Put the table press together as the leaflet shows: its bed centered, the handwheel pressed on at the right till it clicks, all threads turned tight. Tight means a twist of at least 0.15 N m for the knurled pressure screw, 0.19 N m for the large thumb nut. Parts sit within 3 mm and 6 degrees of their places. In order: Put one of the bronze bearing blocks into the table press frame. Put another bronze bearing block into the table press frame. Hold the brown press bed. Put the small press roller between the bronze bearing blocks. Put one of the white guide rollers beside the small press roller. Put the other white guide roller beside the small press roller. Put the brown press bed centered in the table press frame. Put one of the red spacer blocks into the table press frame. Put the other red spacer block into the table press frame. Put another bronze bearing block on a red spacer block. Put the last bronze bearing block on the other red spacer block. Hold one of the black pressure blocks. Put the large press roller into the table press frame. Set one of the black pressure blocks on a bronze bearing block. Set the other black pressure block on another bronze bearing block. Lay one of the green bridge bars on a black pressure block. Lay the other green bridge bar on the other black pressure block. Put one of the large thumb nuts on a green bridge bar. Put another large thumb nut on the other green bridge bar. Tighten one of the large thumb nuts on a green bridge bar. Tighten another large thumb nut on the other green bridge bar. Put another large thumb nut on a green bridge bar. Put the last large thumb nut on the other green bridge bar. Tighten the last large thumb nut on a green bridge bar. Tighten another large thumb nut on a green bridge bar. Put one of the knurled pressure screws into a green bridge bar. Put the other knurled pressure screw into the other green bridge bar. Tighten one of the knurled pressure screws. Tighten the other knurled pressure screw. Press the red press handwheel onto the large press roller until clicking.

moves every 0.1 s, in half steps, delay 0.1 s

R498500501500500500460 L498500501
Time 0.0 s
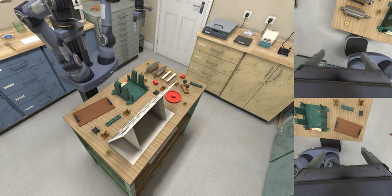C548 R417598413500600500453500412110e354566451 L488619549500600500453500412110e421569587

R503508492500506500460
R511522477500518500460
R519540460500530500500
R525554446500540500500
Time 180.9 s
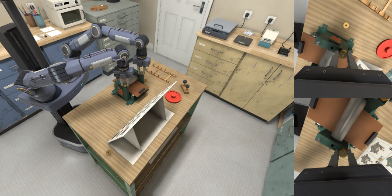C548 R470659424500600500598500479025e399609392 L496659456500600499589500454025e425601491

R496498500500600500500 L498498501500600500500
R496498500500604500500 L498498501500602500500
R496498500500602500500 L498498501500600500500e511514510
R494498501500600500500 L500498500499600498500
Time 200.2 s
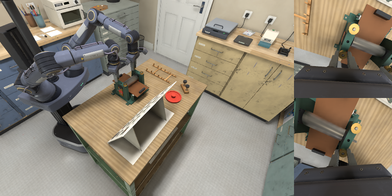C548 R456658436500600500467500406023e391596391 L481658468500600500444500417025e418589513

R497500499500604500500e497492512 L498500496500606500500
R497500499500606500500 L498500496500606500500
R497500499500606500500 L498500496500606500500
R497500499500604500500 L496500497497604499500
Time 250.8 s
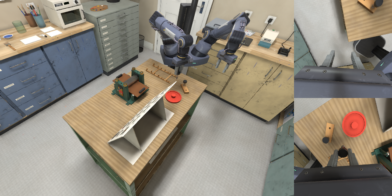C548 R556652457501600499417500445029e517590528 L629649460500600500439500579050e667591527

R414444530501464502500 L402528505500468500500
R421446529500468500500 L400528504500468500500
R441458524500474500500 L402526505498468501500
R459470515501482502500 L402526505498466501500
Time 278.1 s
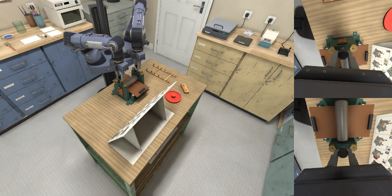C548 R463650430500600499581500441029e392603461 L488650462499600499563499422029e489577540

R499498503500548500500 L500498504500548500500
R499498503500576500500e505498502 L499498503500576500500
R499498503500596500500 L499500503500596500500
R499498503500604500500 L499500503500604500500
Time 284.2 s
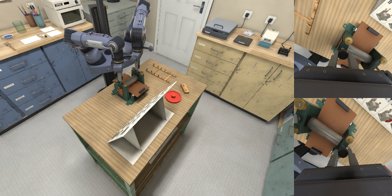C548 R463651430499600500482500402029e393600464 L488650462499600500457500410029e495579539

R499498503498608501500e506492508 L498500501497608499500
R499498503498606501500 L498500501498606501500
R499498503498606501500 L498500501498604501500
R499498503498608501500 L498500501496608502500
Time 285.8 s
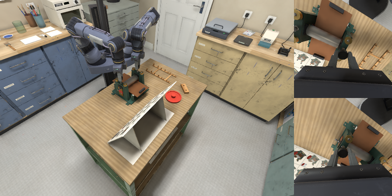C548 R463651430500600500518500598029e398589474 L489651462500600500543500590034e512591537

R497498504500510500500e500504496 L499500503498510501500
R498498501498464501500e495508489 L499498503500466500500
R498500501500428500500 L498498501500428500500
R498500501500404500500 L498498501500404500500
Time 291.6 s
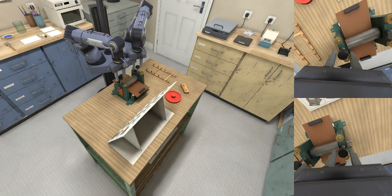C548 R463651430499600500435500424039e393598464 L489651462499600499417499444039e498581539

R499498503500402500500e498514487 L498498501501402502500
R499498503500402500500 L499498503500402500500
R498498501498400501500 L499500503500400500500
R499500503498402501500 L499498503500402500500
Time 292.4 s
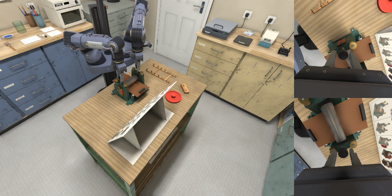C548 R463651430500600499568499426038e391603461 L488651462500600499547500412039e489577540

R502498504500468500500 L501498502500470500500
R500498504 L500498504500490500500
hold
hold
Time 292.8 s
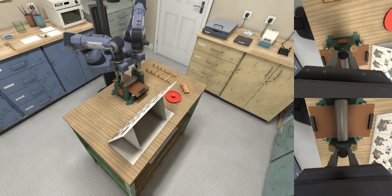C548 R463651430500600499581499441029e391603460 L488651462499600499563500423028e489576540

hold
hold
R500498504500522500500 L499498503500522500500
R500498504500546500500 L499498503500546500500
R500498504500568500500e505498502 L499498503500570500500
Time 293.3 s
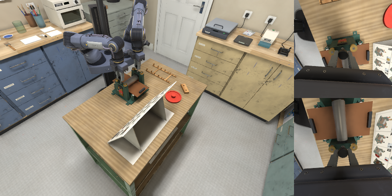C548 R463651430500600499571499429029e391603461 L488651462499600499550500413028e489577539

R500498504500590500500 L499498503500590500500
R500498504500598500500 L499498503498598501500e528512498
R500498504500598500500 L501498502498598501500
R500498504500598500500 L501498502498596501500
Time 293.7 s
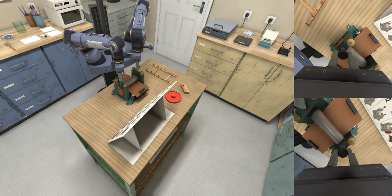C548 R463651430499600499508499400029e392601463 L488651462499600500481500402028e494579539

R501498502500598500500e508494507 L501498502497596499500
R501498502500600500500 L501498502497600499500
R501498502499598498500 L500498500498598501500
R501498502497600499500 L500498500498598501500
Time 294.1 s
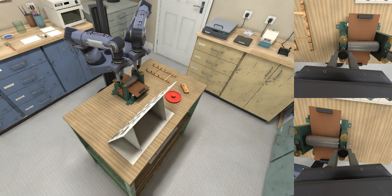C548 R463651430499600500438499421029e393598465 L488651462499600500420500440028e498581539

R501498502498598501500e505494506 L498498501498598501500
R501498502498600501500 L498498501496602502500
R499498503498600501500 L498498501496600502500
R499498503497598499500 L498498501498598501500e522518496
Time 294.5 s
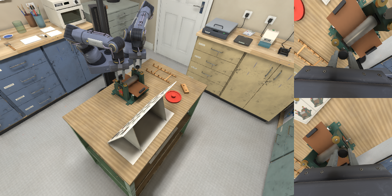C548 R463651430499600500401499483029e394596467 L489651462499600500400499509028e502582539

R498498501498596501510 L498498501498598501511
R498498501500578500500 L498498501498578501500
R498496501500554500500 L498498501498552501500
R499498503498510501500 L498498501498510501500
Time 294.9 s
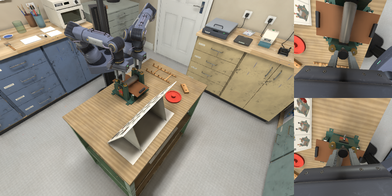C548 R463651430500600501408499540039e395594469 L489651462499600500422499562028e505585539

R499498503498468501500 L496498502499468503500
R498498501500432500500e496514487 L496498502501432502500
R498500501500410500500 L498498501502410499500
R498500501500400500500 L500498500502400499500
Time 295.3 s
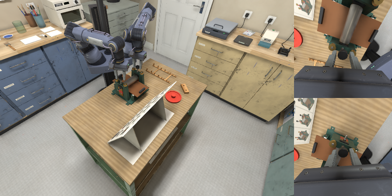C548 R463651430499600500400499498039e394595467 L488651462499600500403499524039e503583539

R497498504500400500500 L499498503500400500500
R499498503500402500500e498516487 L499498503500404500500
R498498501501402502500 L499500503500404500500
R498500501501404502500 L501500502500402500500
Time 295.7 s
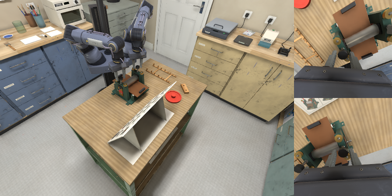C548 R463651430499600500428499431039e393598465 L488651462499600500412499452039e499581539

R499500503500400500500 L499498503500398500500e488494499
R499498503500402500500 L499498503501402502500
R499498503500400500500e498518486 L499498503501400502500
R501498502500402500500 L499498503500402500500
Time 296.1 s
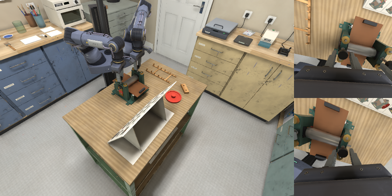C548 R463651430499600499494499400039e392600463 L489651462499600499468499405039e495579540

R499500503500400500500 L498498501502400499500
R499498503500398500500 L498498501500400500500
R498498501500404500480 L499500503500404500480
R499498503500424500500e500516491 L500500504500422500500
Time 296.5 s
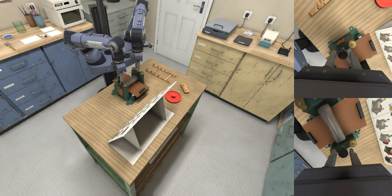C548 R463651430500600499562500422039e392602461 L488651462499600499540500408039e491577540

R499500503500442500500 L501498502500442500500
R499500503500470500500 L500498500500470500500
hold
R499498503500498500500
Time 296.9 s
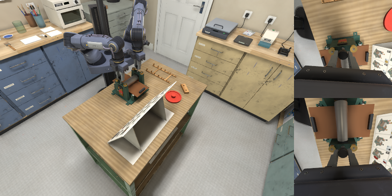C548 R463651430500600499581500441029e391604460 L489651462499600499563500422029e489577539

hold
hold
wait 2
R499498503500522500500 L499500503500520500500
R499498503500546500500 L499500503500544500500
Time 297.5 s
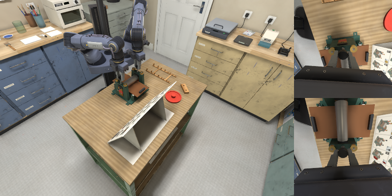C548 R463651430500600499580500440029e392604461 L489651462499600499562500421029e489577539

R499498503500570500500 L499500503500570500500
R499498503500588500500e504494505 L499500503500588500500
R499498503500598500500 L499500503498598501500
R499498503500598500500 L499500503498600501500
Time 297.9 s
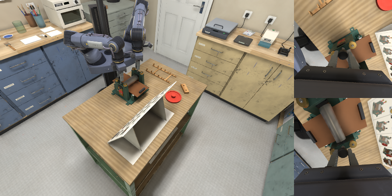C548 R463651430500600500535500406029e392602462 L489651462499600500510500401029e493578540

R499498503498598501500 L499500503497600499500
R497498504498600501500e505492506 L498498501497598499500e525512497
R497498504500600500500 L498498501498598501500
R497498504500598500500 L498498501498598501500
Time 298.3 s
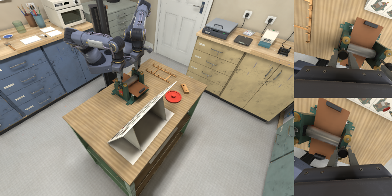C548 R463651430499600500462500407029e393599464 L489651462499600500440500420029e498580539

R497498504498598501500 L498498501498598501500
R497498504498600501500 L498498501498600501500
R499498503498598501500e505494506 L498498501496598502500
R499498503498600501500 L498498501496600502500
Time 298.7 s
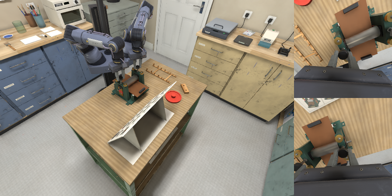C548 R463651430499600500409499457029e394596466 L489651462499600500402499482029e501582539

R497498504500598500500 L498498501498598501500
R497498504500594500500 L498498501498596501500
R499498503498576501500 L498498501498578501500
R499498503500558500500 L499498503498558501500e516514497
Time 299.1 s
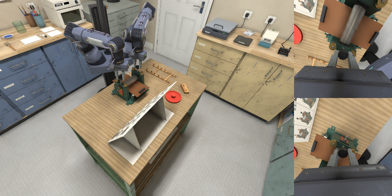C548 R463651430500600500403500525029e395594468 L489651462499600500413499550029e505584539

R499498503500534500500 L499498503500534500500
R499498503
hold
hold
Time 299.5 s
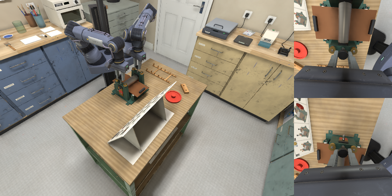C548 R463651430500600500410500544029e395593469 L489651462499600500424499566029e506585538

R499498503500502500511 L499498503500502500511
hold
hold
hold
hold
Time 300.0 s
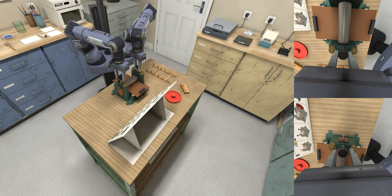C548 R463651430500600500411500545040e395593469 L489651462499600500425499566035e506585538

hold
R498488501 L498500501
R498468501
R491456504500496500540 L499486503
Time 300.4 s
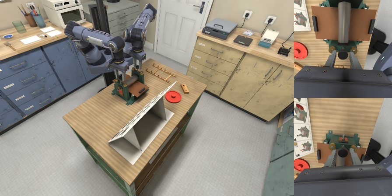C548 R463649430499600500411499545040e395593470 L489651462499600500425499566040e506585538

R478460506500486500500 L499464503
R460468510500478500500e465488501 L509446509500494500500
R442476512500472500500 L526436523500484500500
R426482513500470500500 L547434538500476500500
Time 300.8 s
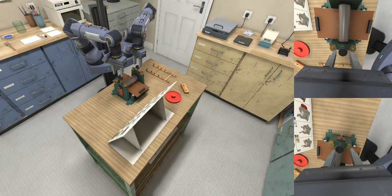C548 R457641432499600500406499534058e388589471 L490643463499600500423499564040e505583541

R424486517500468500500 L563436548500472500500
R425490516500468500500 L568442550500470500500
R429492514500470500500 L568446550502472499500
R439494511503474501500 L556456542502478499500
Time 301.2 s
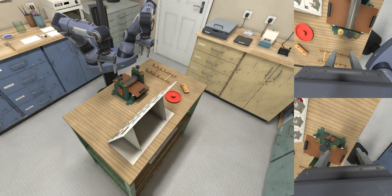C548 R441639434500600500401500511080e373583477 L504629473499600500411499546040e506579552

R453496509503480501500 L542466533501482497500
R472498507500488500500 L526480521499488498500
L511492510500496500500
L502498504
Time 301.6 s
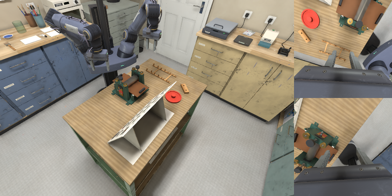C548 R432638436500600500400500498080e367581479 L512623478500600500407500536040e506577556

hold
hold
hold
R499498503 B500499500
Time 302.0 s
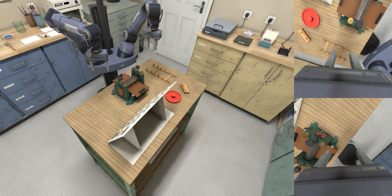C548 R433638436500600500400500498080e367582479 L512623478500600500407500536040e506577555

B498490501
B494476502
B491463503
B489457504
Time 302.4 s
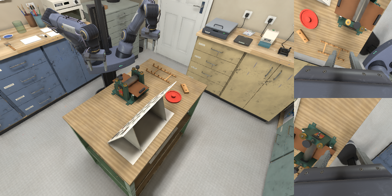C548 R425638434499600500400499497080e359581477 L504623477499600500407499536040e497577554

B490461504
B493474502
B498490501
hold
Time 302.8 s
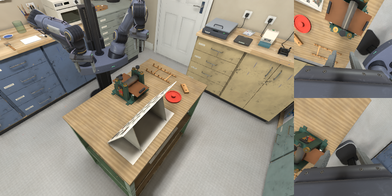C548 R413638431500600500400500497080e348582473 L491623474500600500406500535040e486577551

hold
hold
hold
hold
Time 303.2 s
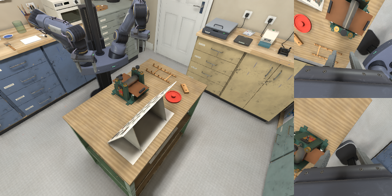C548 R414638431500600500400500497080e348582473 L492623474500600500406500535040e486577551

hold
hold
B503497494
B510490481
B519482465
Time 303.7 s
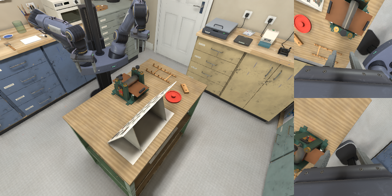C548 R412638430500600500400500498080e345582472 L491623472499600500407500536040e485577546

B527474451
B532468440
B535464433
B535465433
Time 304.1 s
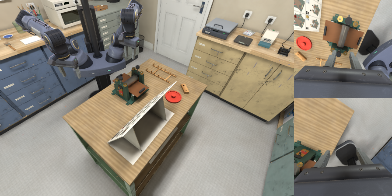C548 R385639411500600500401499514080e325582464 L470624441499600500414499550040e475578513

B533466436
B529471444
B523477456
B515485472
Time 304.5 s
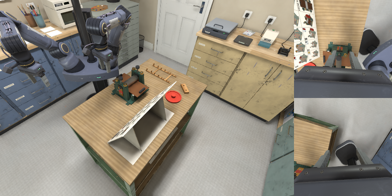C548 R351639397500600501405500532080e303581460 L440623410500600501424500565040e460577483

B507493487
hold
hold
hold
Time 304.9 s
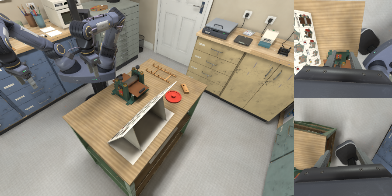C548 R345638396500600500406500535080e300581460 L434623406500600500427500568040e458577480

hold
hold
hold
hold
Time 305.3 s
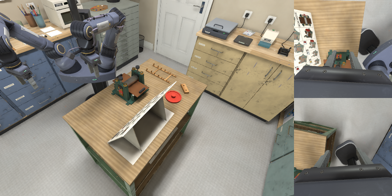C548 R345638395500600500406500535080e301582460 L434623406500600500427500568040e458577479

L521508508500494500515
L547518515500488500500
L572526521500482500500
L585532526500480500500
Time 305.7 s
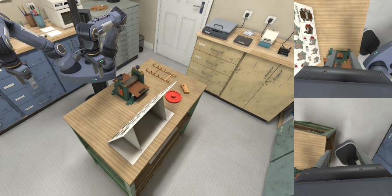C548 R345638395500600500406500535080e301582460 L443627408500600500421499562040e461577484

L595536528500476500500
L599538530500474500500
L598536529500476500500
L597536527499476498500
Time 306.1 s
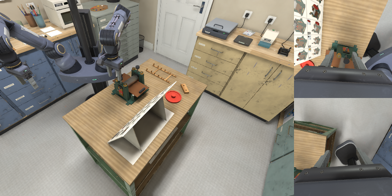C548 R345638395500600500406500535080e301582460 L465635413499600500411499547055e465576492

L597538527499476498500
L599538530500476500500
L599536530500476500500
L598536529499474498500
